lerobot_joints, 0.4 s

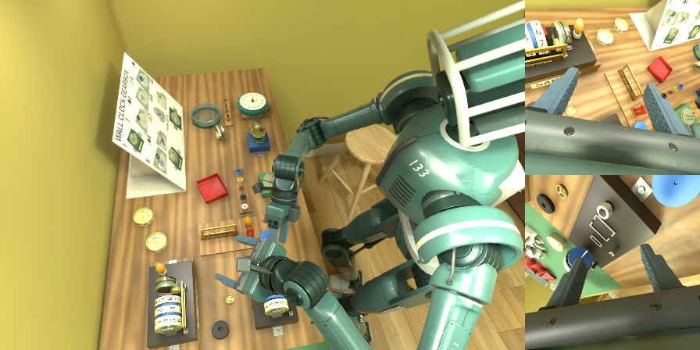R joints 53 8 -57 102 -119 82 100, 408 121 104, 6 59 -80, -41 -72 -56, 66. L joints 41 60 -25 121 -112 64 28, 514 223 226, 69 -45 -57, -39 -89 22, 80. Torso joints 394. Base. Camera 450 525 912, 1 -62 -79, -100 -4 2
{"right_j1.pos": 52.6, "right_j2.pos": 8.1, "right_j3.pos": -57.3, "right_j4.pos": 101.8, "right_j5.pos": -119.4, "right_j6.pos": 82.2, "right_j7.pos": 99.8, "right_grip.pos": 60, "left_j1.pos": 40.9, "left_j2.pos": 59.9, "left_j3.pos": -25.0, "left_j4.pos": 121.5, "left_j5.pos": -111.9, "left_j6.pos": 64.1, "left_j7.pos": 28.1, "left_grip.pos": 73, "t1.pos": 394.2, "forward.pos": 0.0, "left.pos": 0.0, "turn_left.pos": 0.0}

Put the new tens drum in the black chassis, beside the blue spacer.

{"right_j1.pos": 54.3, "right_j2.pos": 20.8, "right_j3.pos": -63.8, "right_j4.pos": 113.1, "right_j5.pos": -123.0, "right_j6.pos": 74.9, "right_j7.pos": 64.7, "right_grip.pos": 60, "left_j1.pos": 54.1, "left_j2.pos": 37.3, "left_j3.pos": -38.0, "left_j4.pos": 100.5, "left_j5.pos": -126.8, "left_j6.pos": 73.3, "left_j7.pos": 42.1, "left_grip.pos": 73, "t1.pos": 394.3, "forward.pos": 0.0, "left.pos": 0.0, "turn_left.pos": 0.0}
